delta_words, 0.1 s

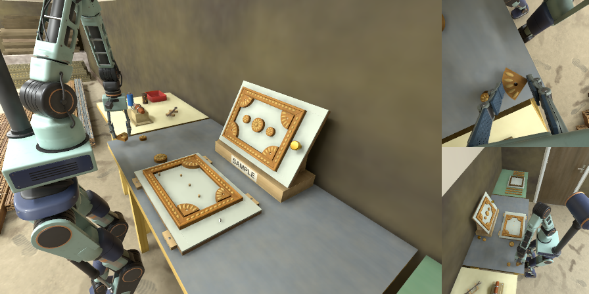R -457 506 999, 0 100 0, -93 0 -36, 53. Base. Camera 558, 2 49 87, 100 -4 0

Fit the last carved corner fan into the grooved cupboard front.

R right 43 up 20 near 25 cw 4 close 10 B500500500
